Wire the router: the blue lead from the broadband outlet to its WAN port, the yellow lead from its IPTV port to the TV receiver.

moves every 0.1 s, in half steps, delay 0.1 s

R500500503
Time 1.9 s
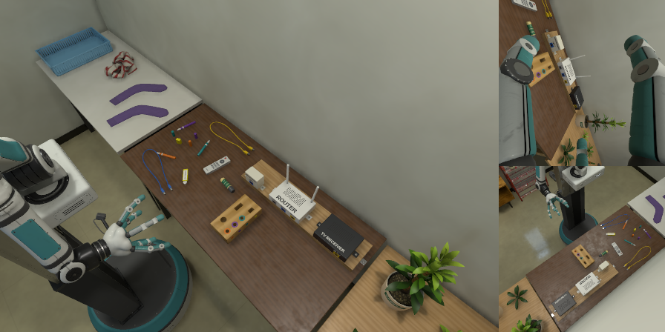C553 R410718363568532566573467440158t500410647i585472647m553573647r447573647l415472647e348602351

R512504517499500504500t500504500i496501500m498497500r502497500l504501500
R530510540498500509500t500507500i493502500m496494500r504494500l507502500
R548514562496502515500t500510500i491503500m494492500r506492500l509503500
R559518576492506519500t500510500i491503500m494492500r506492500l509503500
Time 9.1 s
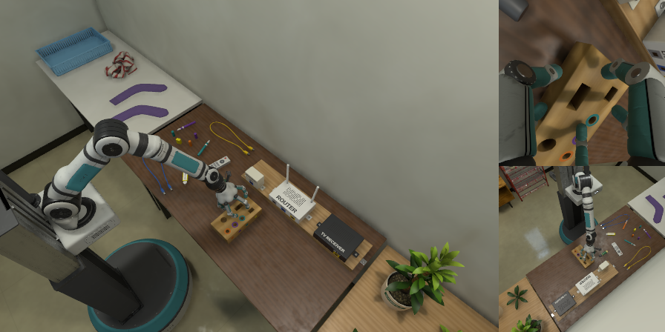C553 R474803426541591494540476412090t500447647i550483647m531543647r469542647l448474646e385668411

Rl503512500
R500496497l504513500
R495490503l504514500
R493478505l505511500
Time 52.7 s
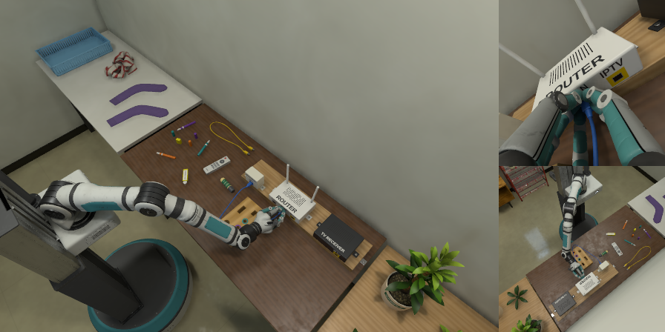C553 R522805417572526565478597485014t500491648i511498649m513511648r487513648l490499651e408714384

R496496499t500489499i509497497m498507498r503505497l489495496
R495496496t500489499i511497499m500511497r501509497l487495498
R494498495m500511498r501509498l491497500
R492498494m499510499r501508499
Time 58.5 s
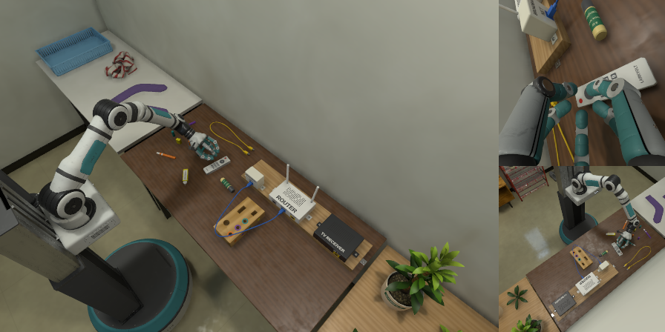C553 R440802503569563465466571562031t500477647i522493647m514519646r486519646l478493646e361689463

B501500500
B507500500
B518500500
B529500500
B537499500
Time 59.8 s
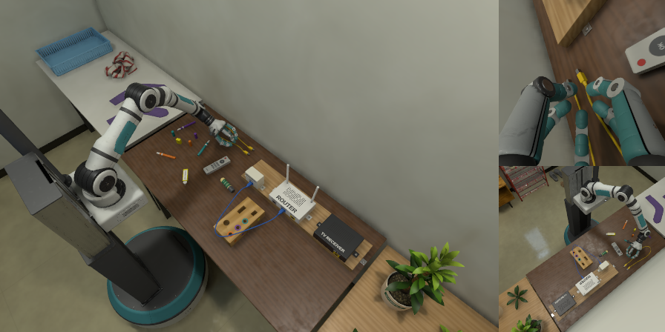C553 R464802525569564465466571562031t500477647i522493647m514519646r486519646l478493646e384689485

hold
hold
hold
hold
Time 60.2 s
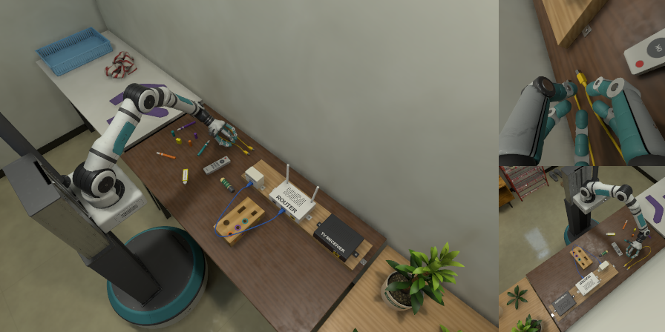C553 R464802525569563465466571562031t500477647i522493647m514519646r486519646l478493646e384689485

hold
hold
R518508484
R540518470
R549524462500498500500
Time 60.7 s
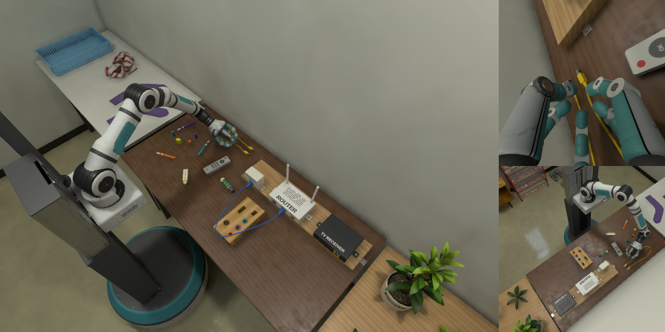C553 R465802524569563465466571562031t500477647i522493647m514519646r486519646l478493646e385689484

R546524463
R543522466500498500500
R540520470
R526522477
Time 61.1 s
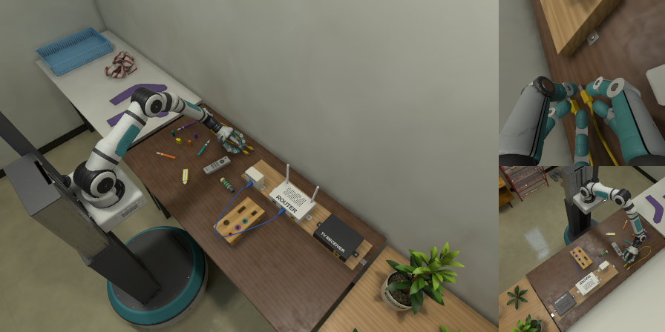C553 R475808517569563466466571562031t500477647i522493647m514519646r486519646l478493646e392693482

R512522489
R504516495
R501512498
R503506500
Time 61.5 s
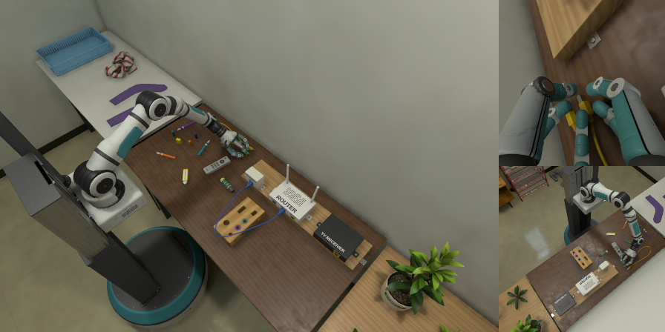C553 R479812514569563466466571562030t500477647i522493647m514519646r486518646l478493646e394696481

R505504504r500503502
R508502506r500504502
R508502506m500502501r500506503
R508502506497500503500
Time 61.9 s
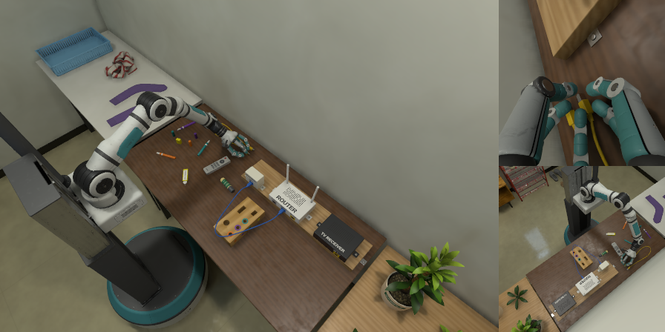C553 R480813515569564466466571562028t500477647i522493647m514517646r487515645l478493646e395698482

R508502506494500508500m500503502r500507503
R507504508488500511500r499508503
R508504509484500513500r500509503
R510506510482500516500r501509502
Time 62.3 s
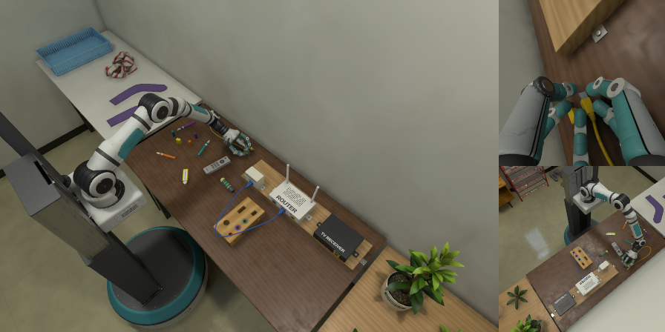C553 R482813517566565463462572559030t500477647i522493647m514519647r485516646l478493646e395701482

R510504510481500518500
R510504510481500518500m499503500
R508504509482500516500t500502500i498501500m498501500r501499500l501501501
R505506507t500505500i495502500m498500500r500498500l504502501
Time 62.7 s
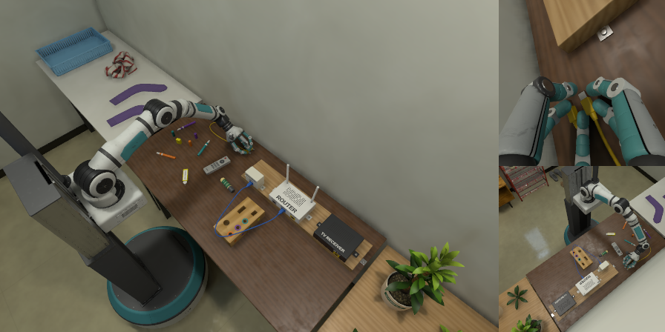C553 R484814520558567454453574548032t500477647i522493647m515518647r487522647l478493646e397710484

Rt500505500i495502500r499499500l505502500
R501504498499500502500t500505500i494502500l506502499
R503504500t500505500i494502500m498501500l506502500
Rt500505500i494502500l505501500
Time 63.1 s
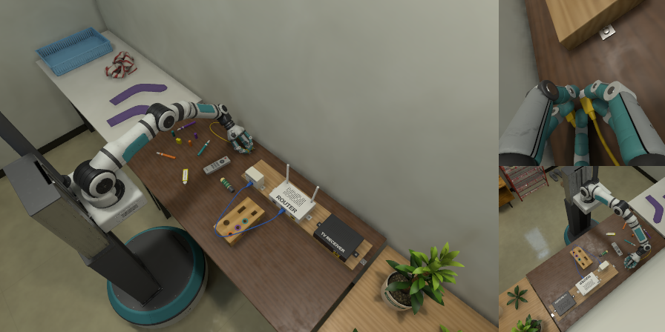C553 R484815521555567451450574545025t500482647i517495647m515517647r487517646l482495647e397716485

R503504500t500505500i494502500l506502500
Rt500505500i494502499m498502500l506502499
Rt500505500i493502500l506502500
R501500498t500506499i492502501l507502500
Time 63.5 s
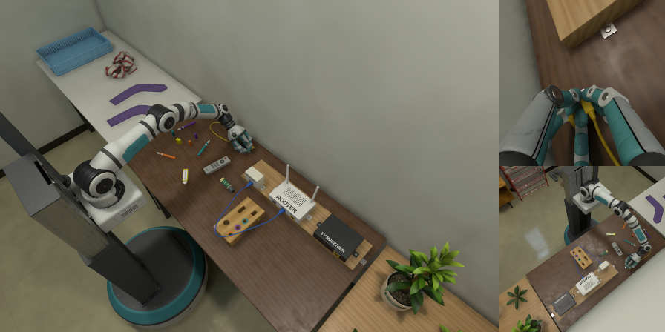C553 R485815521555567451450574545020t500488647i511497648m515516647r487516646l488497647e398717485

R501496498t500498499i497500501m492496500r505495501l501499500
R500486497t500496499i504497497m491494500r506494501l496497498
R500474497i507496498m490494499r507493500l496497498
R500462497i505497498m490495498r508494498
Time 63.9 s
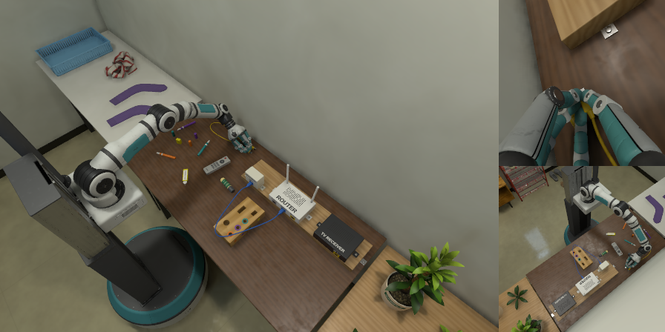C553 R485814522555567451450574545019t500487647i509498649m514514648r487514648l489497648e398716485

R500454497m490496497r509495497
R498456496m490497496r510496496
R500462497m489497496
R500478497m489498495r511496495
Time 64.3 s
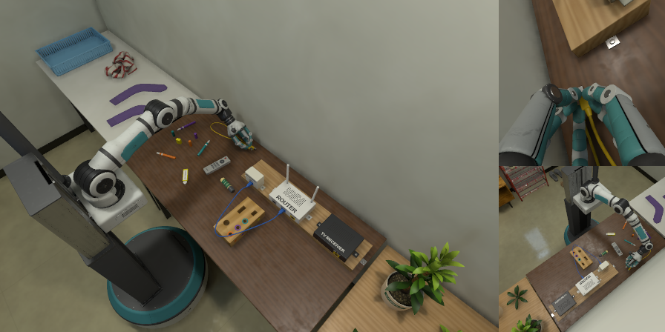C553 R485806521555567451450574545016t500486647i514495647m512511649r486511649l486495647e397709484

R500492497m488498495r512497495
Rm488499495r512497494
Rm487499495r513497494
Rm487499495r513497494
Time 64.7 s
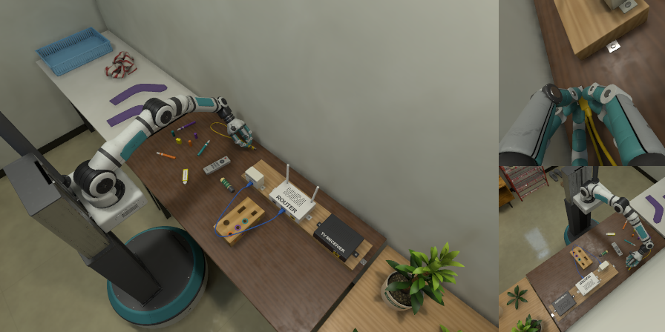C553 R485803521555567451450574545016t500486647i514495647m512510648r486510648l486495647e397707483

Rm486499495r514497494
R500496497m486500494r515497494
R496476505500496500500m485500494r515497494
R493446515500492500500r516497493
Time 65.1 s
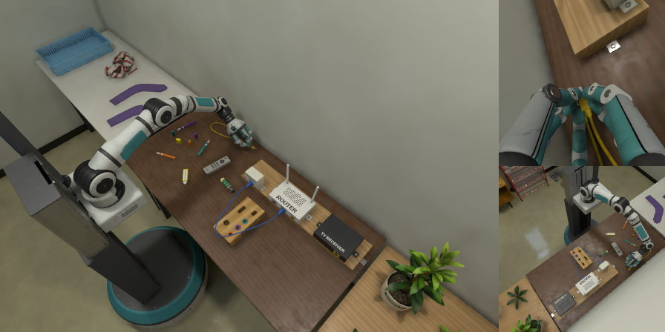C553 R485803521555567450450574545016t500486647i514495647m512511647r487511647l486495647e397707483

R490416525501488498500m484500494r517498493
R487402528500486500500m483500494
R487394528500486500500r518498493
R487392528500484500500m482500494r519498493
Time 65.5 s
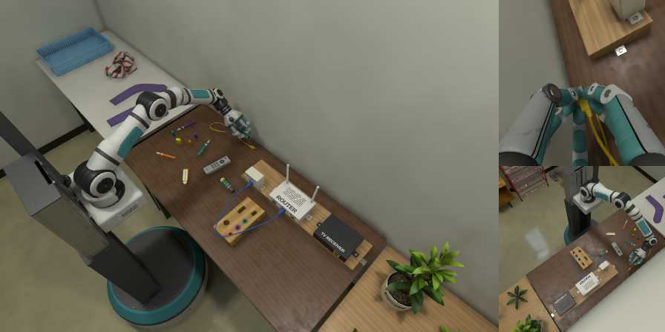C553 R483788527559567455447574540016t500486647i514495647m512511647r487511647l486495647e393696482

R489392530498484499500m481500494r520497492
R490392525498484499500
R491392521498484499500m480500494r521497492
R493388518500484497500m479499493r522497491
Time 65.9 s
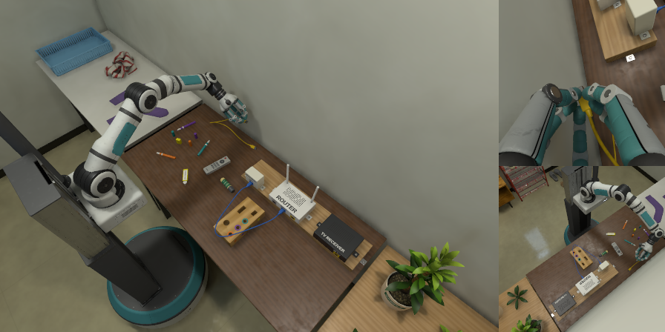C553 R481765533565566462443575533016t500486647i514495647m512512647r487511647l486495647e387683479

R494388513498484496500r523497491
R497388507498486496500m478498492
R500390500498488496500m477498491r524496490
R504388495498488496500r524496489
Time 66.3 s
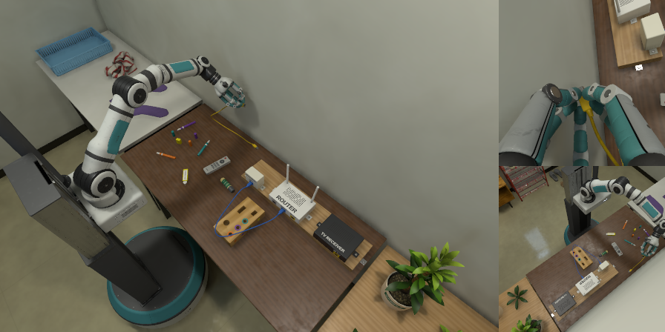C553 R479741537570564469441577525017t500486647i514495647m512513648r488513648l486495647e382672474

R505388491498488496500m476497490r525495489
R506388487499488494500m475497490r525495489
R508388484498488493500m475496489r526495488
R508388481498488493500m474496489
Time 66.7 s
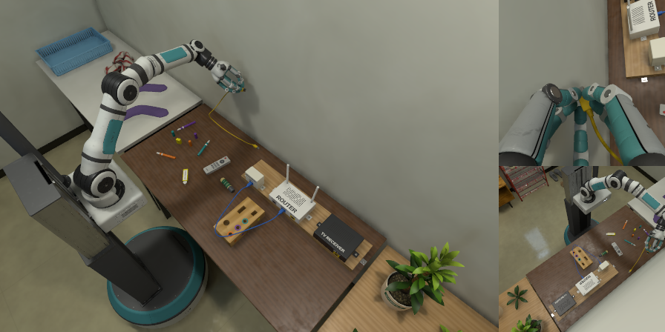C553 R481717537575562475441579519017t500486647i514495647m512513648r488513648l486495647e378663467

R509390479498490490500m474496488r527494487
R510390475498490490500m473496488
R510392472498490490500m473495488r528494486
R511392468498492490500m472495487
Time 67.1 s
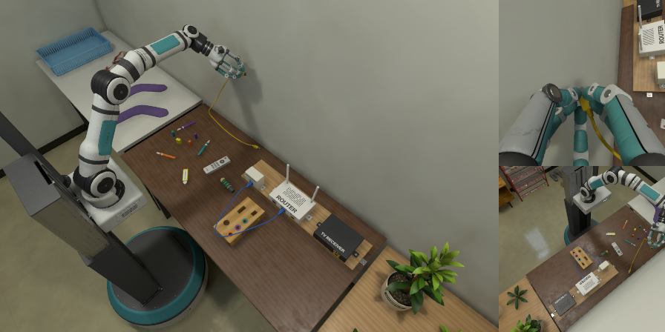C553 R483694533580556481445583513017t500486647i514495647m512513648r488513648l486495647e375656461

R511392465498492490500r529494485
R510394462499492489500m471495486r529493485
R508408465499492489500r530493484
R506428471499494492500m470495485
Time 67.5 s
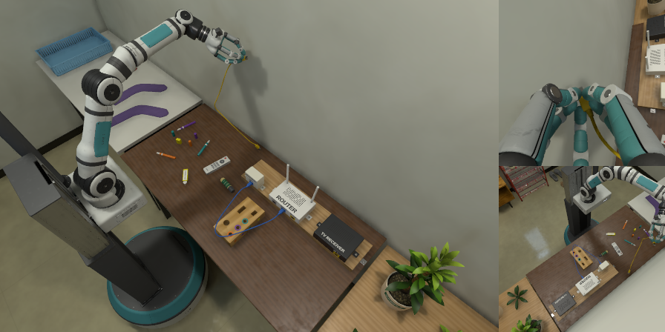C553 R485671526585550485451587508017t500486647i514495647m512513648r488513648l486495647e372650453

R502456481r531493484
R502482491m469494485r531493483
Rm469494484
Rm468494484r532492482
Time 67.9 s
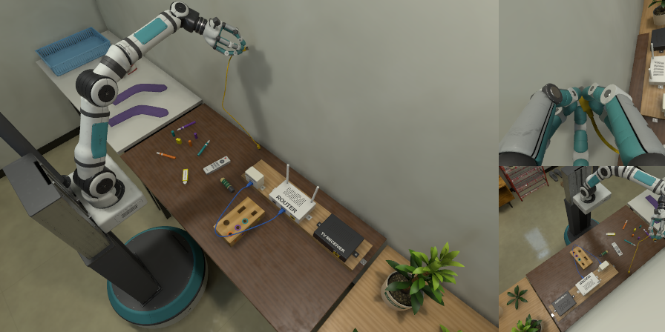C553 R486661523587547487454588506017t500486647i514495647m512513648r488513648l486495647e370649450

Rm468494483r533492482
Rm467494483r533492482
Rm467494482r533492481
R499498494m466493482r534492481
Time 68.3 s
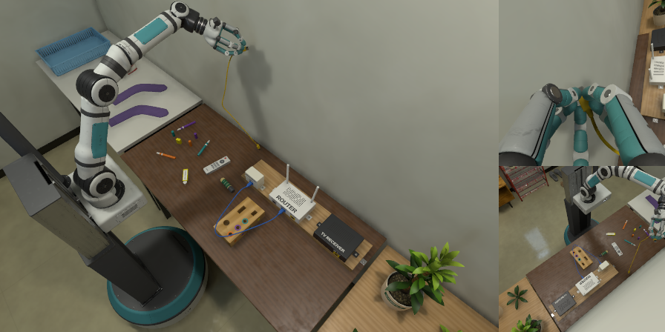C553 R486661523587547487454588506017t500486647i514495647m512513648r488512648l486495647e370649450

Rr534492480
R499498494m465493481r535492480
Rr535492479
Rr536491479
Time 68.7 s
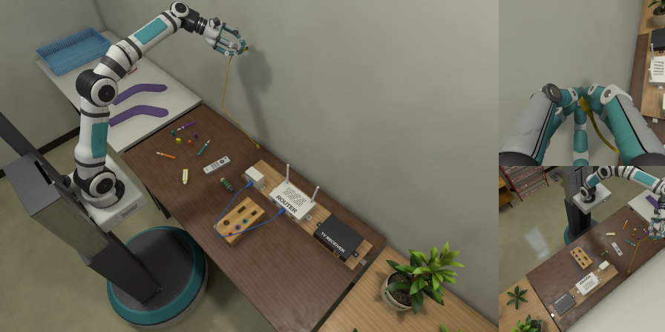C553 R486661522587547487454588506016t500486647i514495647m512512647r488512648l486495647e370648450

R499492494500500497500m464494480r536491478
R500472484498498496500r537491478
R501448473499496494500
R506422458500496490500m463493479r537491477
